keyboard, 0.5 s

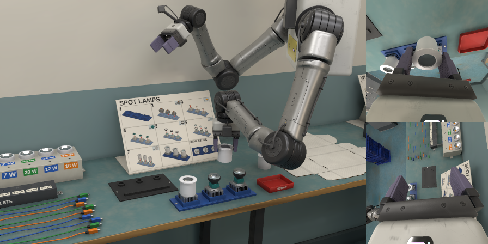R -76 253 1633, -67 60 -43, -48 10 87, 94. L 160 593 1521, 0 100 0, 100 0 -1, 58. Base. Camera 746, 0 31 95, 100 -1 0

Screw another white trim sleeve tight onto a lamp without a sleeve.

L> d21 r2 s27 q20 x5
